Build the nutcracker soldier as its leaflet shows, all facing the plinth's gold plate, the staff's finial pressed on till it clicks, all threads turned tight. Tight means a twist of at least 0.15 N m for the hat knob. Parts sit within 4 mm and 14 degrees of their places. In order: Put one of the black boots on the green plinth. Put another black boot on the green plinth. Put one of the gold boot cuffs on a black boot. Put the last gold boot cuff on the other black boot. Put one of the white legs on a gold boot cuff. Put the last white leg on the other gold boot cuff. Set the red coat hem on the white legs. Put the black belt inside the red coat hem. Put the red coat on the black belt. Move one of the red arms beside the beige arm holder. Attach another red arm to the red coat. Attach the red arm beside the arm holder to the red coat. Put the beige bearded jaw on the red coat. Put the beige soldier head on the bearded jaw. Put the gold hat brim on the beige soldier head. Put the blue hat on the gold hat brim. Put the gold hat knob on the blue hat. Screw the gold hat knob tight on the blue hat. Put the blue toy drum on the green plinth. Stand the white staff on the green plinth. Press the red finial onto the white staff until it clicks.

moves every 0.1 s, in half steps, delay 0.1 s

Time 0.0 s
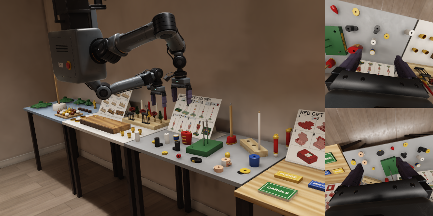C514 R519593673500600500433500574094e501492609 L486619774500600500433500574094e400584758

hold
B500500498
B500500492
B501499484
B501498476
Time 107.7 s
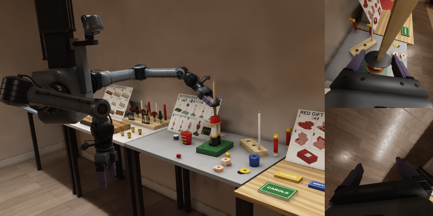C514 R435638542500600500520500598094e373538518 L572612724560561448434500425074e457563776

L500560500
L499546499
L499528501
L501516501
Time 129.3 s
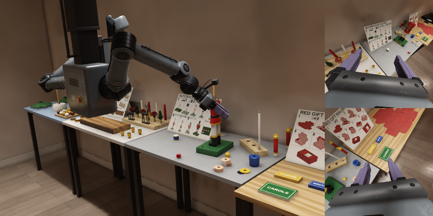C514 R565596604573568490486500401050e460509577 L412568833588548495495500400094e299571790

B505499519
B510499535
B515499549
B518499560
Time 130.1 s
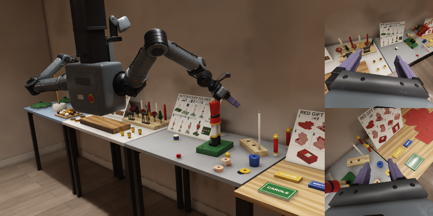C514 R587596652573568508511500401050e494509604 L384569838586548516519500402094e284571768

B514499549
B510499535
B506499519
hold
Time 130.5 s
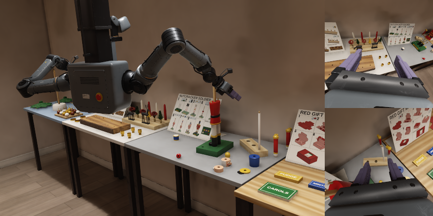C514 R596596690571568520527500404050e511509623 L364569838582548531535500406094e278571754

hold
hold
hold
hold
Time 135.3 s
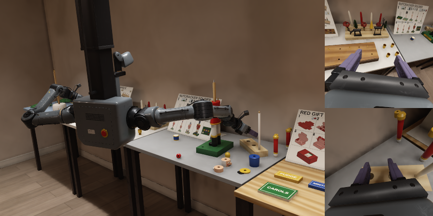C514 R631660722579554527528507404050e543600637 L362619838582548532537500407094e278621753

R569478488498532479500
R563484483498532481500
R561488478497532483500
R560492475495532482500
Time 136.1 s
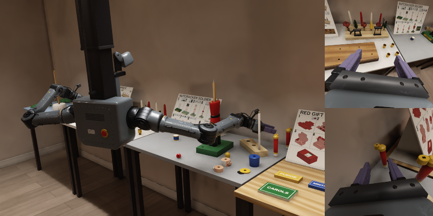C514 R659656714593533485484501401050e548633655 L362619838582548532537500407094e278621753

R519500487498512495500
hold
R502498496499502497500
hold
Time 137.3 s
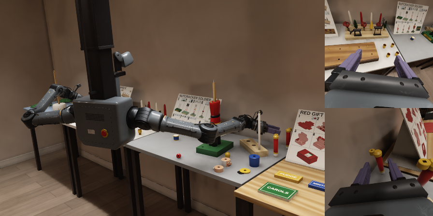C514 R664656711593527475474500403050e549634661 L362619838582548532537500407094e278621753

R530524492
R544536490
R552540489
R542532491
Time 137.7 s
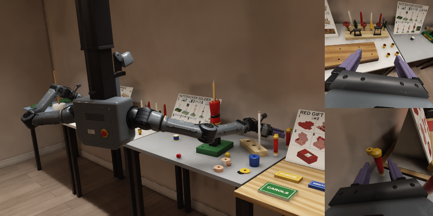C514 R672662709593528475474500403050e549636667 L362620838582548532537500407094e278621753

R528520493
hold
R503504499
hold
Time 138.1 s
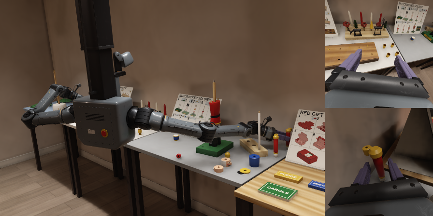C514 R677666708593527475474500403050e549637675 L362619838582548532537500407094e278621753

R500500500500500500460
R500498500500500500460
R500500500500500500460
R500500500
R500500500500500500460
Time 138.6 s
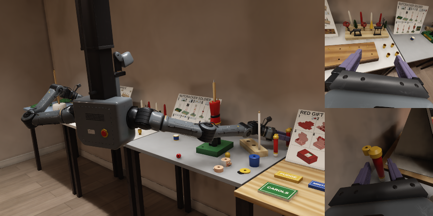C514 R677666708593527475474500403041e549637675 L362619838582548532537500407094e278621753

hold
hold
hold
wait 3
R500482500
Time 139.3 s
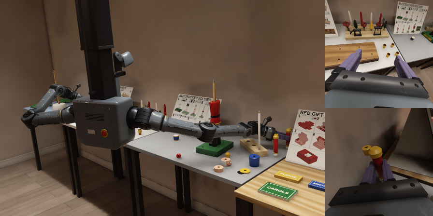C514 R677666708593527475474500403022e549637675 L362619838582548532537500407094e278621753

R497464501500498500500
R487454505500496500500
R470450508500492500500
R445454514501482503500
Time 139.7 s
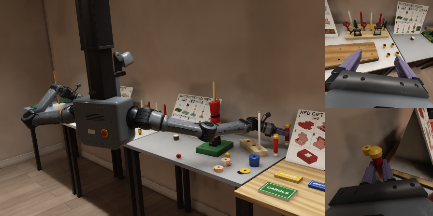C514 R674658709594527478477500403022e550635670 L362619838582548532537500407094e278621753

R421458519501474503500
R406460518500468500500
R401464518500466500500
R405470516500464500500
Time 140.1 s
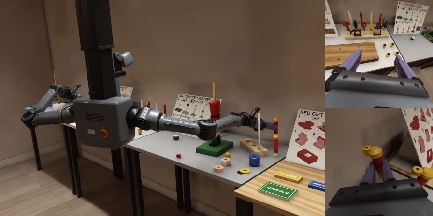C514 R656649712596527497497500400022e547625648 L362619838582548532537500407094e278621753

R410476509500462500500
R415484503500460500500e456352458
R418492495500462500500
R424496489502462501500
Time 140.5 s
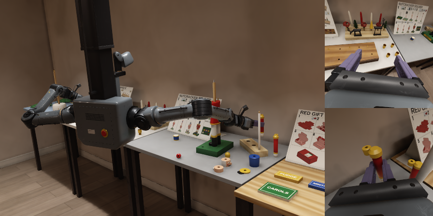C514 R637644714593526524525500403022e540594634 L362619838582548532537500407094e278621753

R429500487502460501500
R432502484503460499500
R436506481503462499500
R439510479501462498500
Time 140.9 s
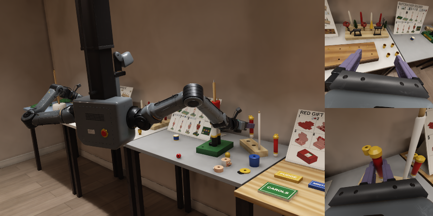C514 R621644711583526550552501414022e530575630 L362620838582548532537500407094e278621753

R442516478501460498500
R447522477503460499500
R449530477500462500500
R455538477498464499500
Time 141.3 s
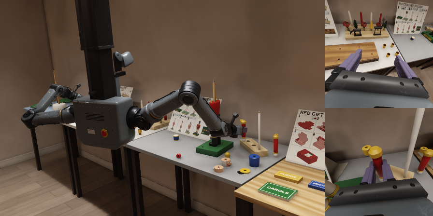C514 R608648706565526572574501433022e526571628 L362620838582548532537500407094e278621753

R463542481497468501500
R475536486497476501500
R488526492498486499500
R495514497
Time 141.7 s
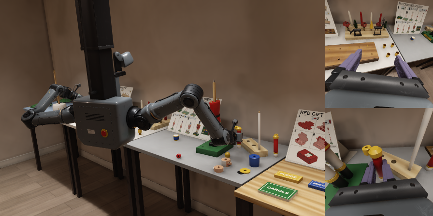C514 R601656702549527583586500449022e528575628 L362620838582548532537500407094e278621753

hold
hold
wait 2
R500514500
R502528501
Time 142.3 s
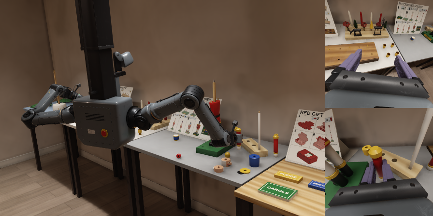C514 R601658702548527584587500451022e529577628 L362620838582548532537500407094e278621753

R502534501502502501500
R501532498
R500524500
R500514500
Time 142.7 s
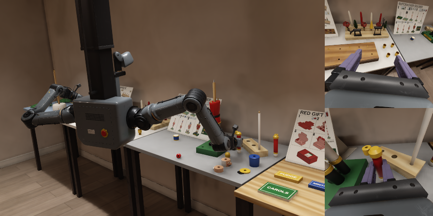C514 R601663702548527583587500450022e532582628 L362619838582548532537500407094e278621753

R500506500
hold
hold
R500500500500500500523
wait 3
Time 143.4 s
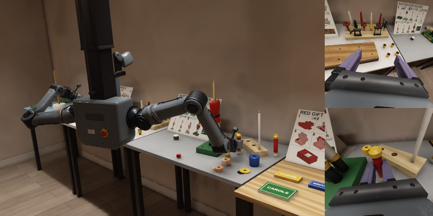C514 R601666702548527583586500450022e533583628 L362620838582548532537500407094e278621753

hold
hold
hold
hold
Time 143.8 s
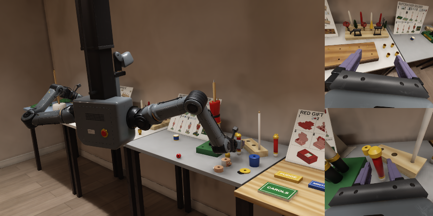C514 R601666702548527583586500450045e533583628 L362620838582548532537500407094e278621753

R497498492
R488494479
R477488463
R468482446
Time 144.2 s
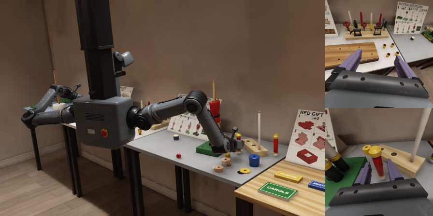C514 R600665700548527583586500450045e532582628 L362619838582548532537500407094e278621753

R470480442497498501500
R486482449494496504500
R512484459490494507500
R538484460488490508500
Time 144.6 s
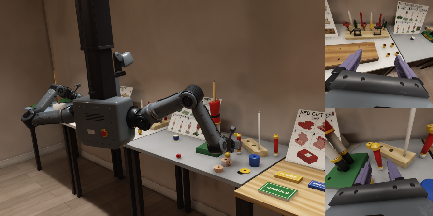C514 R594661688547530583587500451045e527575627 L362620838582548532537500407094e278621753

R563482459483488508505
R582484461481490509500
R591486465480492510500
R595490471481494509500
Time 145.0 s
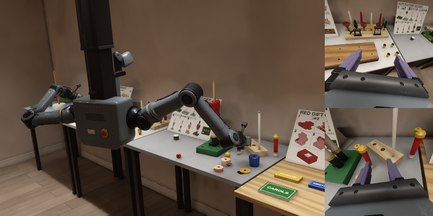C514 R607658680538542582591500458049e528574628 L362620838582548532537500407094e278621753

R597494476481496509500
R600500480481496509500
R594506486481500507500
R585514493485504504500
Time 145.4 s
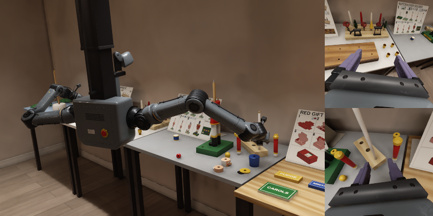C514 R629656674531557577593501462050e536585631 L362620838582548532537500407094e278621753

R564518499489506504500
R540522503493508501500
R521516503496506500500
R508508502
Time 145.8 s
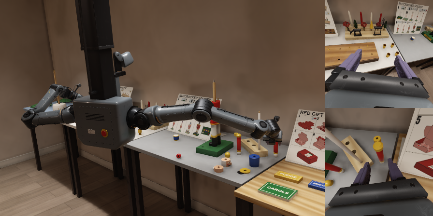C514 R643660673531564570591501459050e542597637 L362619838582548532537500407094e278621753

hold
hold
hold
R504506511
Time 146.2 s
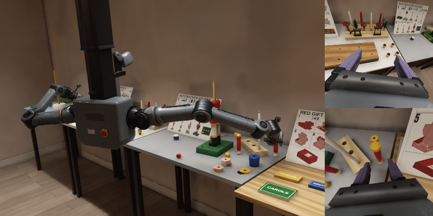C514 R644661674532565569591500458050e543597637 L362620838582548532537500407094e278621753

R509514519
R516526532
R521532541
R518534541
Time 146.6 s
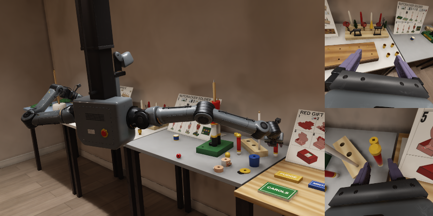C514 R647665679532564569591500458050e544600639 L362620838582548532537500407094e278621753

R517528534
R513520524
R509510515
R505504509501500498500
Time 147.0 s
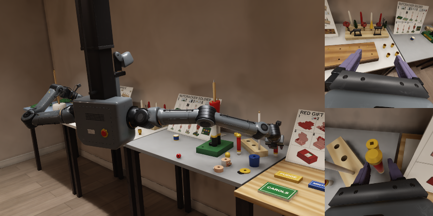C514 R650670686532565569591500458050e546606643 L362619838582548532537500407094e278621753

hold
hold
R500500500500500500460
R500500500500500500460
R500500500500500500460
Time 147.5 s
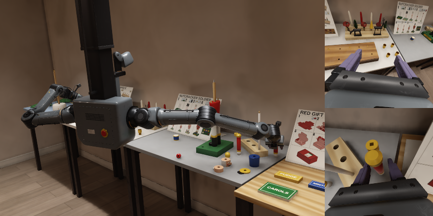C514 R650671686532564570591500458050e547607643 L362620838582548532537500407094e278621753

hold
R500500500500500500465
hold
hold
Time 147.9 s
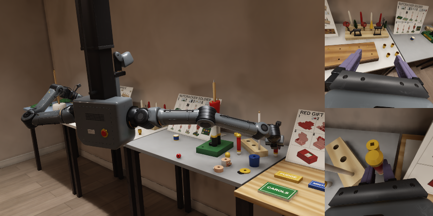C514 R650671686532564570591500458025e547607643 L362619838582548532537500407094e278621753

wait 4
R500490500
R500480500
R502468501
R500464500
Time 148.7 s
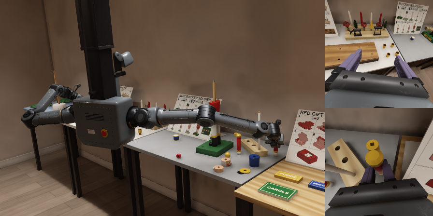C514 R650668686532564570591500458025e547605643 L362619838582548532537500407094e278621753

R500468500
R500480500
R498492499
hold
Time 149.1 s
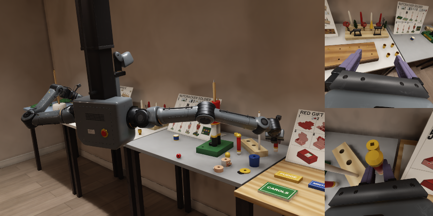C514 R650662686532564570591500458025e546601643 L362620838582548532537500407094e278621753

hold
hold
R502498501 L500498500
R502494501 L500494500
R500488500e500486500 L500488500e500488500
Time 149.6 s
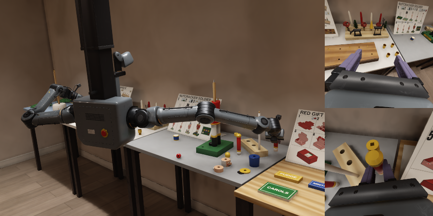C514 R650662686532564570591500458025e546601643 L362619838582548532537500407094e278621753

R500480500e500478500 L500480500e500478500
R500474500e500472500 L500474500e501472498
R501470498e500468500 L500470500e500468500
R500460500e500460500 L500462500e500460500
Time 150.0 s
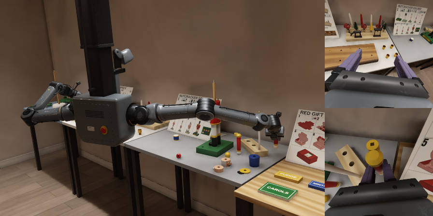C514 R650657686532564570591500458025e546597643 L362614838582548532537500407094e278617753

R500454500e498456499 L500456500e500456500
R500450500e498454499 L500452500e499456502
R500448500e498452499 L500448500e500456504
R500452500e500454500 L500452500e501456503
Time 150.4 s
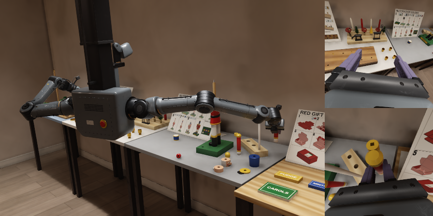C514 R650648686532564570591500458025e546587643 L362605838582548532537500407094e278608753

R500456500e500456500 L502456501e500456500
R500456500e500456500 L500456500e500456500
R500456500e500456500 L500456500e500456500
R500458500e500456500 L500458500e500456500
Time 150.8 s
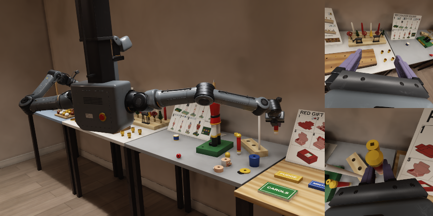C514 R650636686532564570591500458025e546577643 L362593838582548532537500407094e278598754

R500456500e500456500 L500456500e500456500
R500454500e500454500 L500454500e500456500
R500454500e500454500 L500454500e500456500
R500458500e500456500 L500458500e499456497
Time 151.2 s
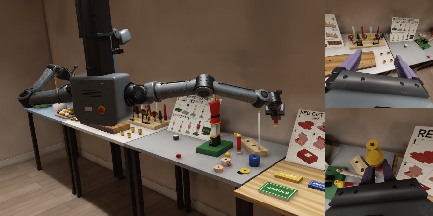C514 R650626686532564570591500458025e546567643 L362583838582548532537500407094e278588754

R500458500e500456500 L500458500e499456497
R500456500e500456500 L500456500e500456500
R500454500e500456500 L500454500e500456500
R500456500e500458500 L500458500e500458500
